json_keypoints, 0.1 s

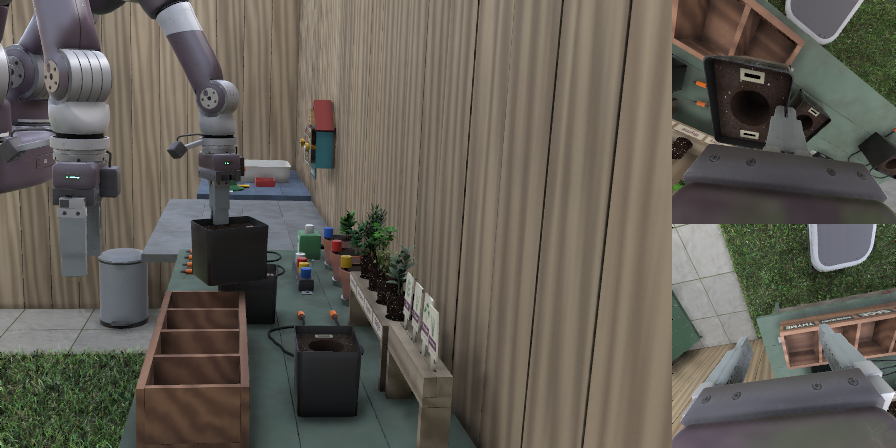R 273 -448 263, 0 1 -100, 0 100 1, 94. L 440 -1 231, 2 -2 -100, -37 93 -3, 3. Base. Camera 454 -1405 495, 15 97 -19, 99 -14 4
{"right": {"points": [273.5, -449.1, 382.9, 272.9, -505.1, 262.4, 273.0, -391.1, 263.4]}, "left": {"points": [437.5, 1.6, 350.7, 436.2, 9.8, 230.5, 444.7, -11.3, 231.1]}, "base": [0.0, 0.0, 0.000]}

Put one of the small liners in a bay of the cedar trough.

{"right": {"points": [273.3, -449.1, 382.9, 272.8, -505.0, 262.3, 272.8, -391.0, 263.4]}, "left": {"points": [430.2, -50.5, 349.7, 430.1, -43.7, 229.3, 435.8, -66.7, 230.3]}, "base": [0.0, 0.1, 0.000]}
